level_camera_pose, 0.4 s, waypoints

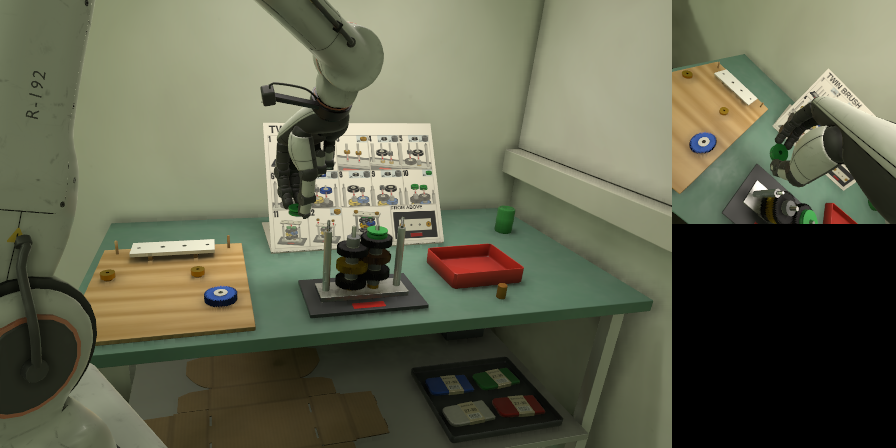R -54 283 839, 1 100 0, -41 0 91, 30, tips 21 40 177, 34 92 178, 9 92 178, -14 59 82, -31 58 74. Base. Camera 459, 2 36 93, 100 -5 0
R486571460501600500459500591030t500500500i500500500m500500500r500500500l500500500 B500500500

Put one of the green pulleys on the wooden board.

R466582466501600500446500584016t500510498i500496499m499493498r499502497l500501498
